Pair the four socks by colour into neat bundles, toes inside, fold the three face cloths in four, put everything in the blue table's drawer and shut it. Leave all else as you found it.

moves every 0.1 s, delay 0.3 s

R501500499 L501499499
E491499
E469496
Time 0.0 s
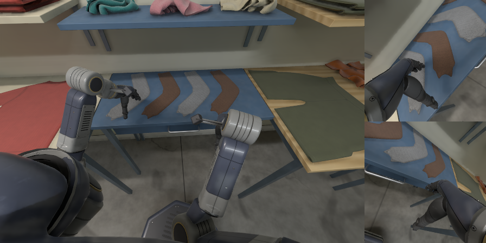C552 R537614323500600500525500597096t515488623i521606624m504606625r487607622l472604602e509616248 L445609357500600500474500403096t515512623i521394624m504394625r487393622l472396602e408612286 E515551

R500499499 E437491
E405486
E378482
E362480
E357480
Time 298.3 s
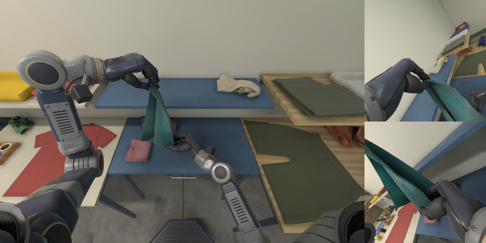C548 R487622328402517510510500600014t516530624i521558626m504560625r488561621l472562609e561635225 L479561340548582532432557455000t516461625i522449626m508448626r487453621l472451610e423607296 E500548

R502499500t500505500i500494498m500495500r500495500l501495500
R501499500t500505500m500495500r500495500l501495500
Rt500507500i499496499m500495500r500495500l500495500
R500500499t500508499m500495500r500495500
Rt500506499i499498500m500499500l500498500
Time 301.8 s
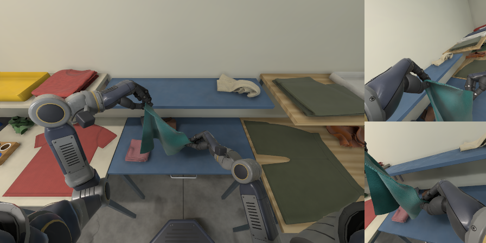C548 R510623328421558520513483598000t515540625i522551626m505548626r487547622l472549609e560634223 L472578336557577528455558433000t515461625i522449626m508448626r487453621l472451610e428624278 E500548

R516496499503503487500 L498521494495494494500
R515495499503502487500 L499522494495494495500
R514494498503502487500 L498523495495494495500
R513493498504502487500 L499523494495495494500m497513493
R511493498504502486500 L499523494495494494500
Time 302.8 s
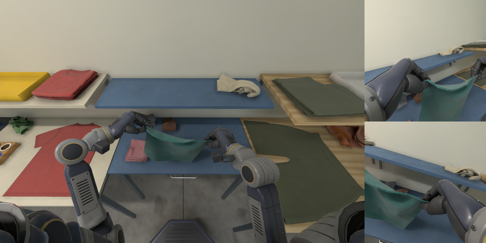C548 R528619328461585535507465593000t515540625i522551626m505548626r487547622l472549609e559635226 L470602331567569528484550415000t513459625i521450626m503448625r487453621l472451610e445637247 E500548

R506494499503501490500 L504519494496495496500
R504496499502501493500 L502513496497497497500
R502498499501501496500 L501508498
L500503499499499499500
R500499499
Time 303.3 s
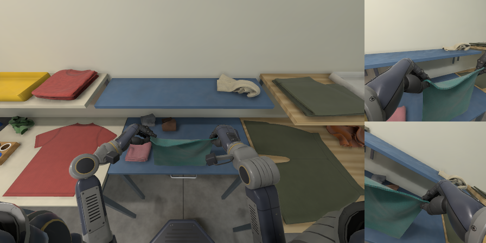C548 R532616328480589541502459591000t515540625i522551626m505548626r487547622l472549609e558636229 L471613329570565529497544410000t513459625i521450626m503448625r487453621l472451610e454636231 E500548

L500499498
hold
hold
hold
hold
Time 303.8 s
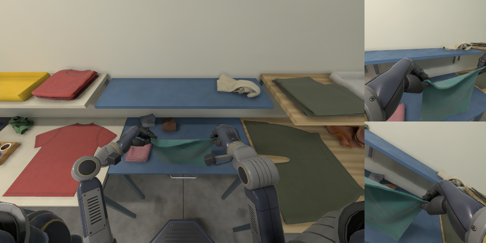C548 R533615328483589542501458591000t515540625i522551626m505548626r487547622l472549609e558636230 L472616329571564529499542409000t513459625i521450626m503448625r487453621l472451610e455635229 E500548

hold
R500500498
hold
hold
hold
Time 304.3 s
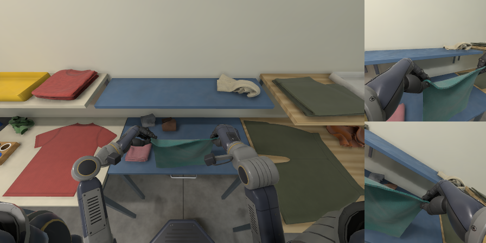C548 R533616328483589542501458591000t515540625i522551626m505548626r487547622l472549609e558636230 L471616329571564529499542409000t513459625i521450626m503448625r487453621l472451610e455635229 E500548

hold
hold
hold
hold
hold
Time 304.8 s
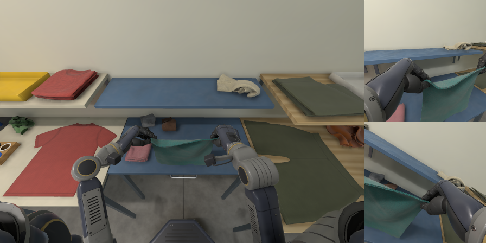C548 R533616328483589542501458591000t515540625i522551626m505548626r487547622l472549609e558636230 L471616329571564529499542409000t513459625i521450626m503448625r487453621l472451610e455635229 E500548

hold
hold
hold
hold
hold
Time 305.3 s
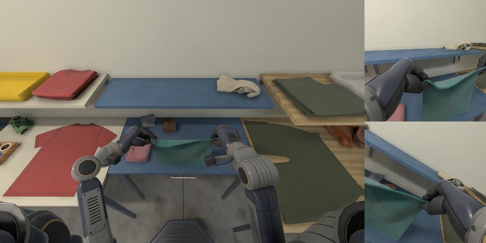C548 R533616328483589542501458591000t515540625i522551626m505548626r487547622l472549609e558636230 L471616329571564529499542409000t513459625i521450626m503448625r487453621l472451610e455635229 E500548

hold
R500501500 L500502500500501498500
R500503502499500499500 L499505502499503494500
R500507504498500499500 L498509505499505490500
R500510507498500500500 L498512507498506487500
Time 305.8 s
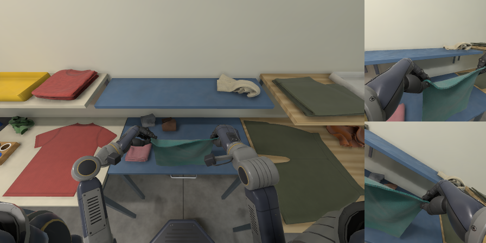C548 R533616328483589542501458591000t515540625i522551626m505548626r487547622l472549609e558636230 L472616329571564529499542409000t513459625i521450626m503448625r487453621l472451610e455635229 E500548

R501513509498500500500 L497515509497505487500
R501515511497500500500 L498516511497504489500
R500515512 L500516512497502494500
R500515513498500500500 L501515513
R501514514498500500500 L500515514498500500500
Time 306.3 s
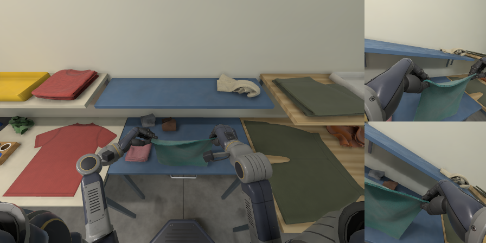C548 R533621332484591538501462592000t515540625i522551626m505548626r487547622l472549609e557636231 L471622333585549519499538408000t513459625i521450626m503449625r487453621l472451610e454636232 E500548

R501514515498500500500 L500514515
R500514515 L500514515
R500514515 L500515514
R500514514 L500514514499500500500
R501514514 L501514514
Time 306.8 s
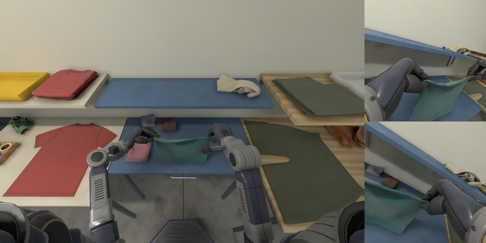C548 R533630340483593534501466594000t515540625i522551626m505548626r487547622l472549609e555637235 L471630341587546516499535406000t513459625i521450626m503449625r487453621l472451610e450637238 E500548

R501514514 L500514515
R500514515 L500514515
R500514515 L500514515
R500514514 L501514514
R500514514 L500514514
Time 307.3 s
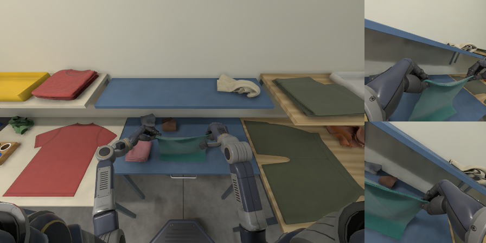C548 R534637348483593534501466594000t515540625i522551626m505548626r487547622l472549609e554637239 L471638349587546516499534406000t513459625i521450626m503449625r487453621l472451610e447637244 E500548

R501514515 L500514515
R501514515 L500514515
R501514515 L501514514
R501514514 L500514514
R500513514 L500514515
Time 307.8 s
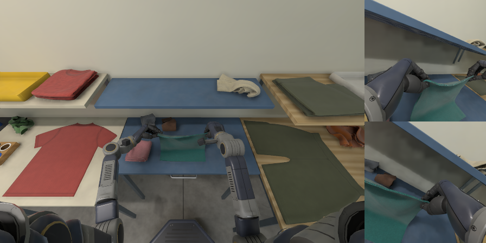C548 R534647358483593534501466594000t515540625i522551626m505548626r487547622l472549609e552637243 L471647359587546516499534406000t513459625i521450626m503449625r487453621l472451610e443636251 E500548

R500514514 L501514514
R501515514 L500514514
R501515513e493498511 L500515514
R500514514 L500515514
R499515513 L500515513
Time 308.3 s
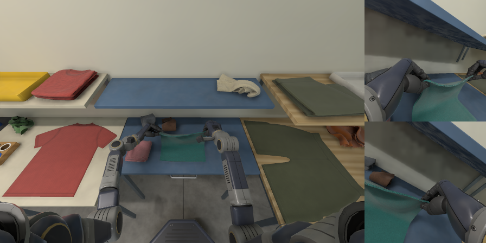C548 R534655366483593534501466594000t515540625i522551626m505548626r487547622l472549609e550637249 L472655367587546516499534406000t513459625i521450626m503449625r487453621l472451610e441635259 E500548

R501515513 L500515513
R501514511 L501513511
R501511509 L501511509
R500508506 L500508506
R500504504 L500504503
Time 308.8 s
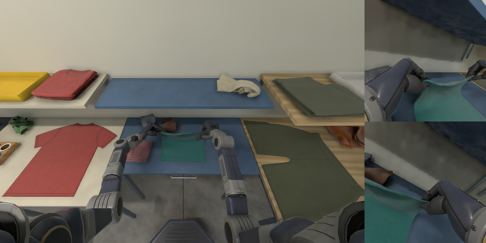C548 R534664374483593534501466594000t515540625i522551626m505548626r487547622l472549609e547636254 L472664375587546516499534406000t513459625i521450626m503449625r487453621l472451610e439631269 E500548

L500501501
hold
hold
hold
R500500499
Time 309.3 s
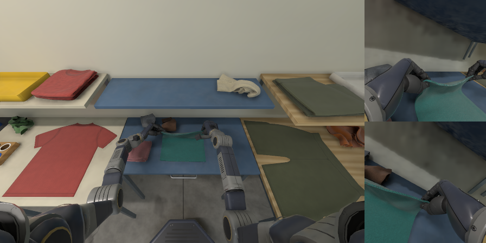C548 R534667377483593534501465594000t515540625i522551626m505548626r487547622l472549609e547635257 L472668378587547516499534406000t513459625i521450626m503449625r487453621l472451610e438628275 E500548

hold
R500500497501500500500 L500499498
R500499495502500500500 L500499497501500501500
R499500491504501499500 L500499496502500501500
R499501487507501499500 L499499494502500501500
R498501483509501499500 L499499491503500502500
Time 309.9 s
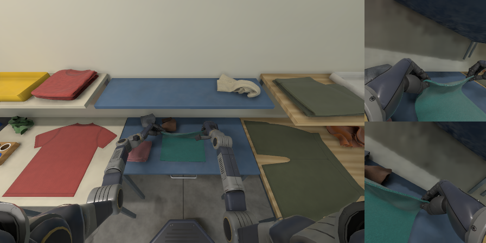C548 R534667377484592535501465594000t515540625i522551626m505548626r487547622l472549609e547635257 L472668378587547516499534406000t513459625i521450626m503448625r487453621l472451610e438629275 E500548

R498502480510502498500 L499498488504500503500
R499503480509502499500 L499499486504499503500
R499504480507501500500 L500500486504499503500e500507482
R499505481506500500500 L500502485505498504500e501507481
R499506481505500499500 L500504482505498505500
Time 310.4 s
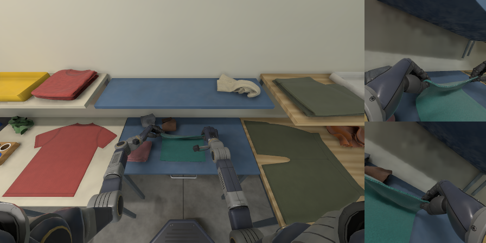C548 R533668369487586549502451587000t515540625i522551626m505548626r487547622l472549609e550637245 L471667374585549519498540408000t513459625i521450626m503449625r487453621l472451610e439631270 E500548

R500507483505500500500 L500506482504498504500
R500507485504500500500 L501507484504498503500
R500507486503500500500 L501506485504498503500
R500506488 L500506487503498503500
R499506490502500500500 L500505489503498503500
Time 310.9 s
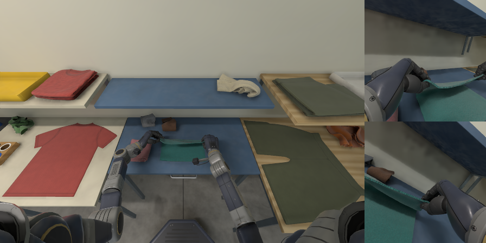C548 R533671360488581558502442582000t515540625i522551626m505548626r487547622l472549609e556637235 L470670366580554526498547412000t513459625i521450626m503449625r487453621l472451610e441635259 E500548

R499506490503500500500 L500504490503499503500
R500507489 L500505489502498503500
R500509487503500501500 L500507487503497504500
R499510485504500500500e511498492 L501510484504497505500
R499511485505500500500e510498493 L501511484504497506500
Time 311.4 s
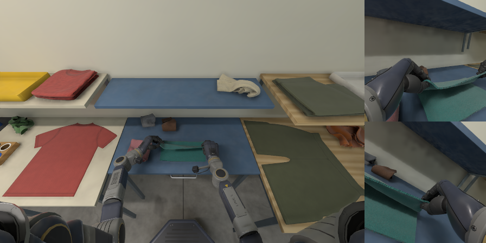C548 R533674355488579560502439580000t515540625i522551626m505548626r487547622l472549609e557636229 L470673360576557532498551414000t513459625i521450626m503449625r487453621l472451610e444636251 E500548

R500512486504500500500 L501511485504497505500
R499511488503499500500 L501511488503497504500
R500510490503500500500 L500510491503498503500
R500507494 L500507493502499502500
R500504496501500500500 L500504496501499501500
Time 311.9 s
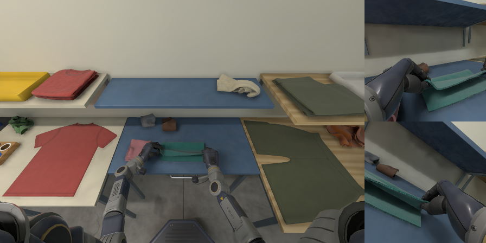C548 R532681347488574566502434575000t515540625i522551626m505548626r487547622l472549609e563634225 L470679352568561541498557418000t513459624i521450626m503449625r487453621l472451610e448637243 E500548

R500501498
hold
hold
hold
R500498501 L500498500
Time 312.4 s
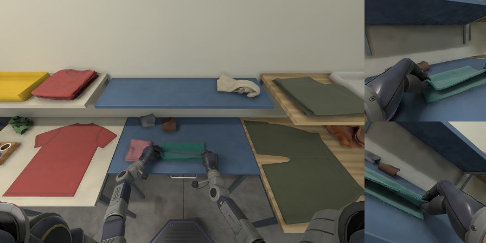C548 R532684345488572568502432573000t515540625i522551626m505548626r487547622l472549609e565634225 L470682350565562544498559419000t513459624i521450626m503449625r487453621l472451610e449637240 E500548

R500495503499500500500 L500497502499500500500
R500493506 L500494506499501499500
R500492509499500500500 L500493508499501499500
R500492511498500500500 L500494510498501499500
R500493511 L500495512498501498500
R500496512 L500497513
R500500512 L501499513
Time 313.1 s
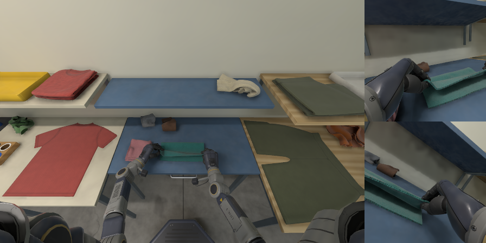C548 R532681348488574567502433574000t515540625i522551626m505548626r487547622l472549609e563635226 L470680353566562542498558418000t513459624i521450626m503449625r487453621l472451610e448637242 E500548

R500505510 L501503512
R500508507 L500506509
R500510500502500500500 L500508500502499502500
R500511492503500500500 L500509492504498503500
R500510487504500500500 L500508487504498503500
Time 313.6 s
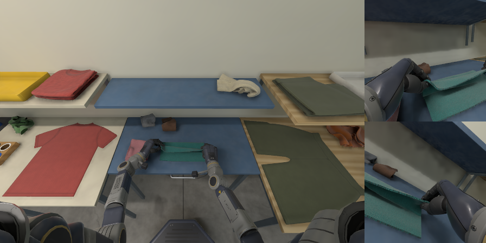C548 R532680354488574566502434575000t515540625i522551626m505548626r487547622l472549609e560636231 L471680359568562540498556417000t513459624i521450626m503449625r487453621l472451610e446637249 E500548

R500507485504500500500 L500504486503498503500
R500504486e511498496 L501503486502498502500
R499503488501500500500e512497497 L501502488502499501500
R500501492e508498498 L500500492
R500500495e505499499 L499500495
